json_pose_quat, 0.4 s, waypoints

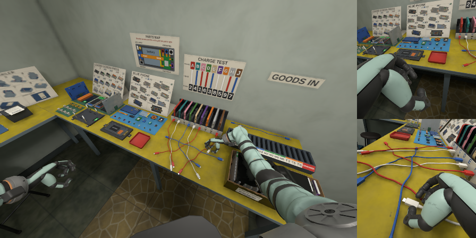R 461 -326 808, -32 47 -82, 83 55 -1, 11, tips 14 23 90, 15 56 91, 5 37 63. L 374 289 1014, 2 -57 -82, -100 -4 0, 14, tips 14 -21 90, 14 -58 92, 5 -36 62. Base. Head -15 39. Camera 103 -22 1455, 72 -20 -67, -25 -97 1
{"right": {"position": [0.461, -0.326, 0.808], "rotation": [0.264, -0.453, -0.840, -0.137], "gripper": 0.011, "thumb": [0.014, 0.023, 0.090], "index": [0.015, 0.056, 0.091], "middle": [0.005, 0.037, 0.063]}, "left": {"position": [0.374, 0.289, 1.014], "rotation": [0.209, 0.688, -0.660, 0.216], "gripper": 0.014, "thumb": [0.014, -0.021, 0.090], "index": [0.014, -0.058, 0.092], "middle": [0.005, -0.036, 0.062]}, "base": [0.000, 0.000, 0.000], "head": [-0.257, 0.676]}

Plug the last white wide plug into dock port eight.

{"right": {"position": [0.457, -0.328, 0.802], "rotation": [0.268, -0.437, -0.848, -0.136]}, "left": {"position": [0.375, 0.289, 1.014], "rotation": [0.208, 0.688, -0.660, 0.216], "middle": [0.005, -0.036, 0.063]}, "head": [-0.260, 0.676]}
